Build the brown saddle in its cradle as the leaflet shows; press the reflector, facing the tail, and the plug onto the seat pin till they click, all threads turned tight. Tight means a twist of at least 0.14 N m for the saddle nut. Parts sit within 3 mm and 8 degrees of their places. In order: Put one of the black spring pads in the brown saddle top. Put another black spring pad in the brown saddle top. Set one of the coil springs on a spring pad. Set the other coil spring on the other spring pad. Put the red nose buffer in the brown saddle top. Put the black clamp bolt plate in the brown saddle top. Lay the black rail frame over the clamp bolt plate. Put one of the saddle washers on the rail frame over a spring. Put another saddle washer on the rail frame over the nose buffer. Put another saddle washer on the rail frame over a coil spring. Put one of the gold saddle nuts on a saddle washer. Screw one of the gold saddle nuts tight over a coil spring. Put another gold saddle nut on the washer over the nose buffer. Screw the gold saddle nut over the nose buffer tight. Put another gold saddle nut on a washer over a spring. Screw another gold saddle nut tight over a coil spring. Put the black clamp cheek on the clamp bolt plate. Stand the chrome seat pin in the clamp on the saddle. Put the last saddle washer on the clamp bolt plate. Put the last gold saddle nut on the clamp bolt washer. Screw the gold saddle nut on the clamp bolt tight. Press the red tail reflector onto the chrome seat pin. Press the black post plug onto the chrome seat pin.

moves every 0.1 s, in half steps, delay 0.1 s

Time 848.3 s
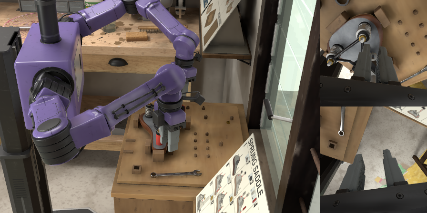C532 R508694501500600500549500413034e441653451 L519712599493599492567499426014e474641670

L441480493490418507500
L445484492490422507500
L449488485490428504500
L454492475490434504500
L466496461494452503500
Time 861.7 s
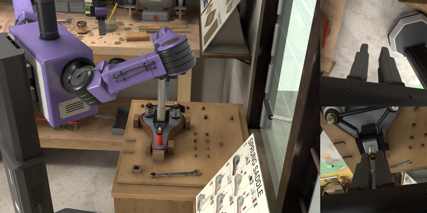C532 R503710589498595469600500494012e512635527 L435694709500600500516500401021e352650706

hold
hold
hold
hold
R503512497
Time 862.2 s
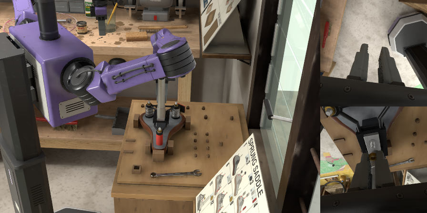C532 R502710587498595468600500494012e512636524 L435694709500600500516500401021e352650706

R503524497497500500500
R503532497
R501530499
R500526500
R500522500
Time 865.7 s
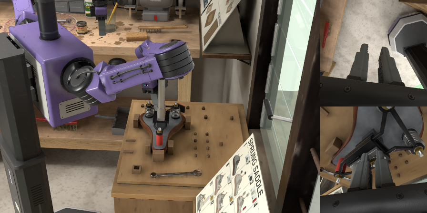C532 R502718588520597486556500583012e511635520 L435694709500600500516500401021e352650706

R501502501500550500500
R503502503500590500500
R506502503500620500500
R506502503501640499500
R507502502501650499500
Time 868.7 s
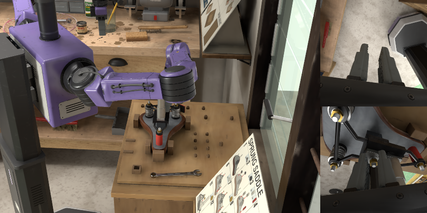C532 R504718588477597489544500410019e513649512 L435694709500600500516500401021e352650706

R498500504500402497500
R496500504500372500500
R493500504500356500500
R491500503500348500500
R492500500500346500500
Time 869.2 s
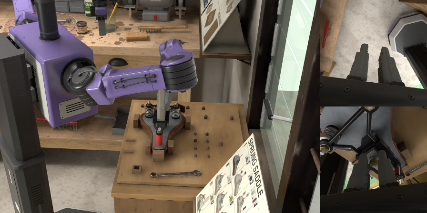C532 R504718589489597478589500454019e514643520 L435694709500600500516500401021e352650706

R492498500500344500500
R492498497499344499500
R494498497499354499500
R494500497499376499500
R496500496499406501500
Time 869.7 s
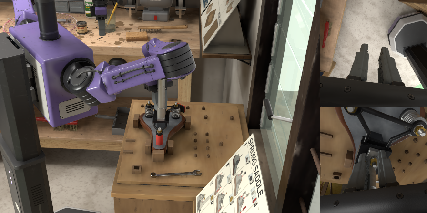C532 R502718589513597480585499553019e512636523 L435694709500600500516500401021e352650706

R497500497499442501500
R499500499500472500481
R500500500500490500500
hold
hold
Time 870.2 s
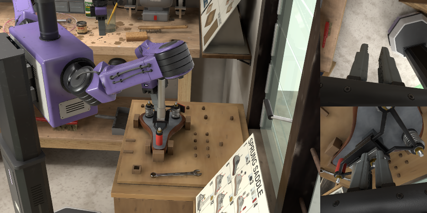C532 R502718588521597486556500583012e511634520 L435694709500600500516500401021e352650706

hold
hold
R500500500500524500500
R501500501500550500500
R503500503500590500500
R506500503500620500500
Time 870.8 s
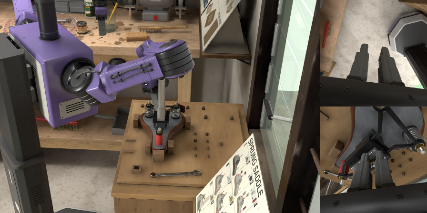C532 R502718589518597483567500574012e511634521 L435694709500600500516500401021e352650706

R506500503501640499500e517532509
R508500503501650499500
R508500500501652499500
R510500499500654500500
R509500497499654499500
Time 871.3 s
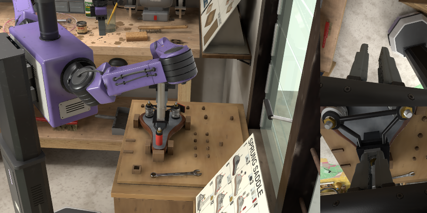C532 R503718589497597476599501489012e514640523 L435694709500600500516500401021e352650706

R509500497499652499500
R507500496499632499500
R506500494499606499500
R504500496499568499500
hold
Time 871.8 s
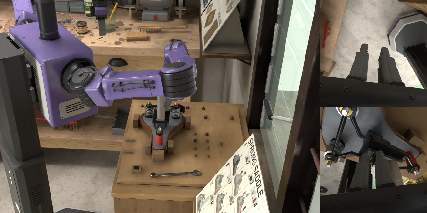C532 R504718588479597487553500415012e514647514 L435694709500600500516500401021e352650706

hold
hold
hold
hold
R503500500500498500510
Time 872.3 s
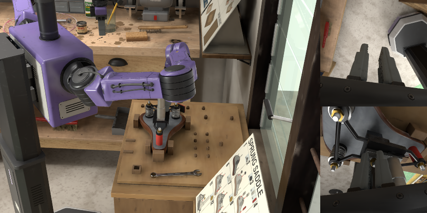C532 R504718588478597489543500410012e513649512 L435694709500600500516500401021e352650706

R503500500500498500507
R501500499500494500500
R499500501501476499500
R497500503501450499500
R496500504500412500500
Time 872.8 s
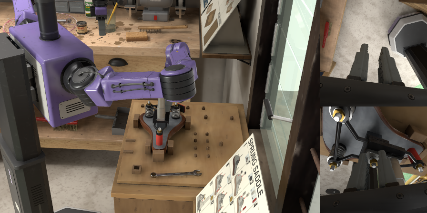C532 R504718588478597488549500413019e513648512 L435694709500600500516500401021e352650706

R496500504500380500500
R493500504500360500500
R491500503500350500500
R492500500499346499500
R493498498500344500500
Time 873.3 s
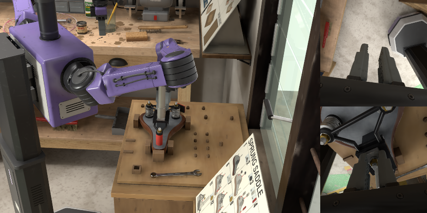C532 R503719589494597477597500477019e514642521 L435694709500600500516500401021e352650706

R493498498500344500500
R492500497500348500500
R493500496499368499500
R496500496499396499500e491492479
R497498497500432500500
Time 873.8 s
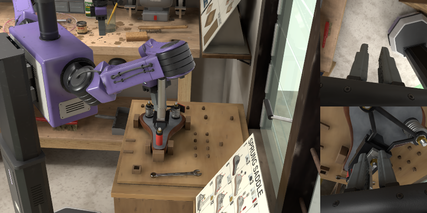C532 R502718589517597483572500569019e512635523 L435694709500600500516500401021e352650706

R499500499500464500481
hold
R500500500
hold
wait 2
R500500500500524500500
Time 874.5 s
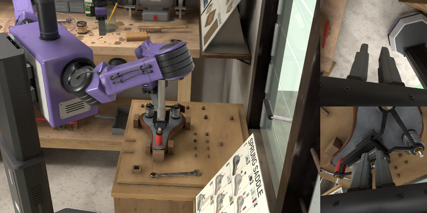C532 R501718588521597487555500583012e511635520 L435694709500600500516500401021e352650706

R501500501500550500500
R503500503500590500500
R506500503500620500500
R506500503500640500500
R508500503500650500500
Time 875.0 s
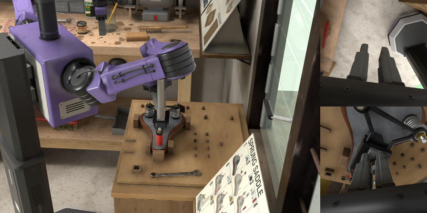C532 R502718589512597478588500548012e512636523 L435694709500600500516500401021e352650706

R508500500500654500500
R508500500501654499500
R509500497499654499500
R507500496499650499500
R507500496499632499500
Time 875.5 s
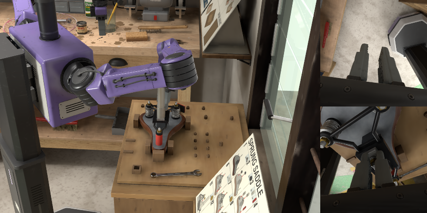C532 R503718589487597479586500450012e514643520 L435694709500600500516500401021e352650706

R506500494500606500500
R504500496500568500500
hold
hold
hold
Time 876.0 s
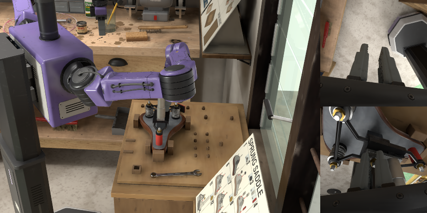C532 R504718588478597489545500410012e513648512 L435694709500600500516500401021e352650706

hold
hold
R503500500499498499510
R503500500499498499507
hold
hold
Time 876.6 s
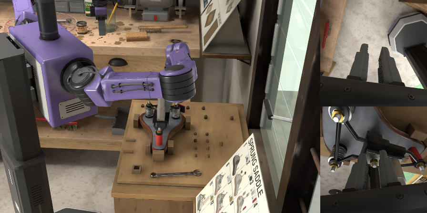C532 R504718588478597489544500410019e513648512 L435694709500600500516500401021e352650706

R499500499500496500500
R497500500500476500500
R497500503500450500500
R496500504500412500500
R494500506500382500500
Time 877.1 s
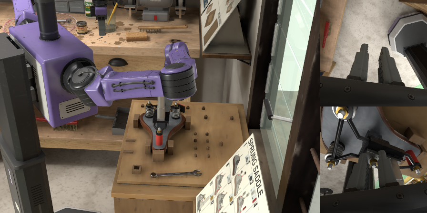C532 R504719588480597486557500418019e513647514 L435694709500600500516500401021e352650706

R493500504500360500500
R494500503500350500500e500466544
R492500500500346500500
R493498498500344500500
R493498498500344500500
